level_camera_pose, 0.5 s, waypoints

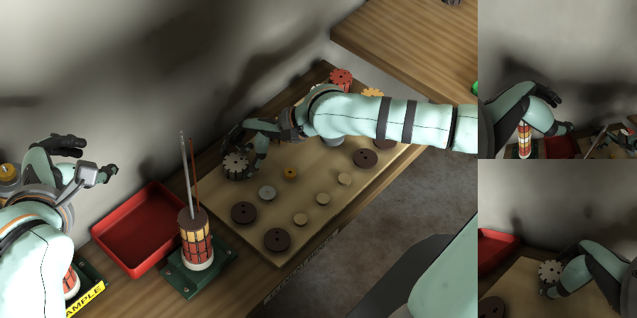R -18 914 708, -49 76 -42, -65 0 76, 35, tips 13 7 105, 13 72 106, 6 37 62. L -175 568 447, 51 57 64, 78 1 -63, 40, tips 13 -13 104, 18 -65 105, 4 -66 105. Base. Camera 949, -1 79 62, 100 2 0
R495729427451576458435500576035t500500500i500500500m500500500 L456642362551557564578501437040t500500500i500500500m500500500 B500500500

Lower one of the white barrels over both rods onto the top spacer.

R495729427451576458435500576011t501518498i501484499m500500498 Lt500501499m500501500
